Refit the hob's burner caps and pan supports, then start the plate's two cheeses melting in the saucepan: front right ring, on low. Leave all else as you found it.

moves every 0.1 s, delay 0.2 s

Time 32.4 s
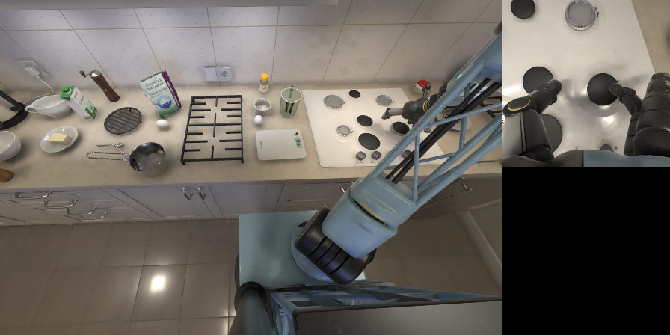C560 R671661406513585551597500475089t500443676i530616664m500555678r470624657e600521316

R483501506500484500500e524505479
R481501508500481500500i500505496e527507478
R479502509500479499500i500504496e530510478
R476502511501476499500e532513479
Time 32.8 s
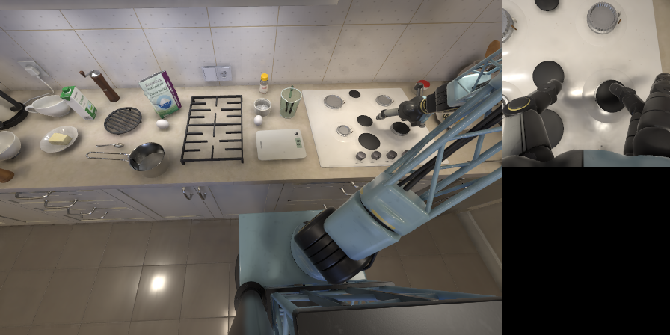C560 R664662408504585552600498496089t500443676i530621661m500555678r470624657e610522307

R473502511501475499500i500504496e532515482
R473502511500480499500e524513489
R473503512500486500500e514509497
R476503511500493500500e504505503
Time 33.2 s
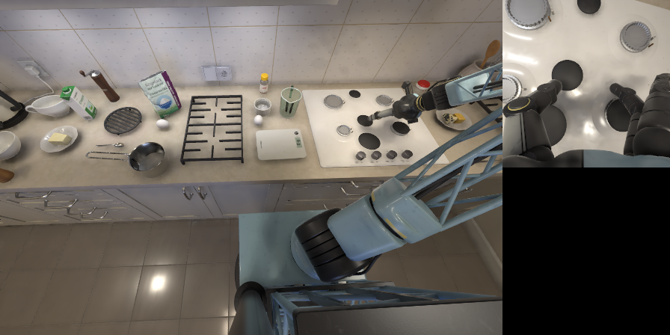C560 R653663413489586551596495529089t500443676i530621661m500555678r470624657e621527301

R481503507500497500500e499501504
R489501503e499500503
R496500502e500500501
Re501501500
